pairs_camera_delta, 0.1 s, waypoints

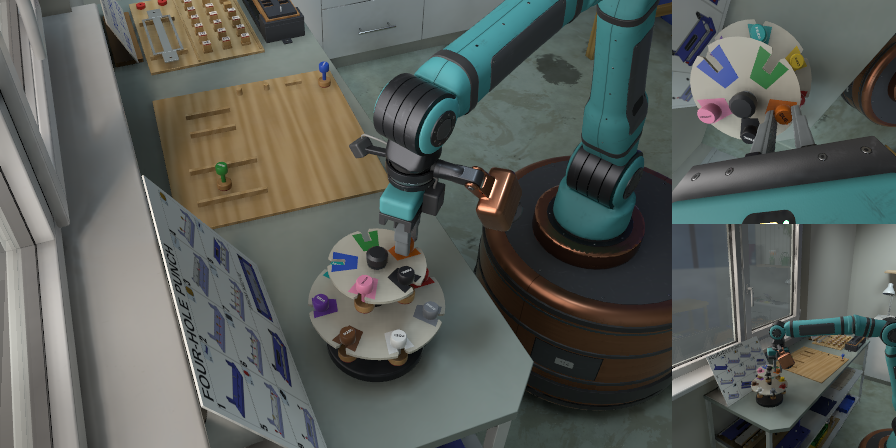R 103 23 1042, 2 71 70, 43 -64 64, 22. Camera 956, -2 -71 -70

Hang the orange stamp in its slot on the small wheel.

position x=+0 y=+0 z=+0 rotation rx=-0.2 ry=+0.5 rz=-0.3 grip=-22
